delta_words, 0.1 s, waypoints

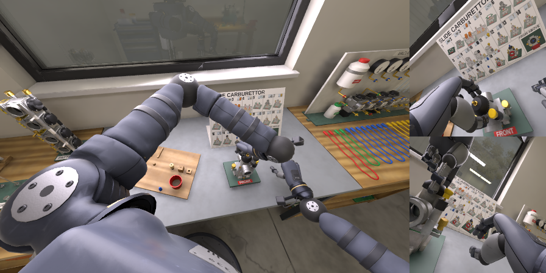R 317 558 331, -16 70 70, 5 -70 71, 23, tips 15 28 124, 24 66 125, 6 66 126, -10 40 66, -21 39 60. L 179 491 324, 0 100 0, 33 0 -95, 48, tips 15 -15 124, 24 -78 125, 6 -78 125, -10 -39 65, -21 -40 58. Base. Head 32 48. Camera 631, 0 74 67, 100 0 0

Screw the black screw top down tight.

R down 1 open 1t499500500i500501500m499500500r500500500l500500500 L right 1 near 1 ccw 7 close 9t500495500i499505500m500505500r500500500l501500501 B500500500 E497500
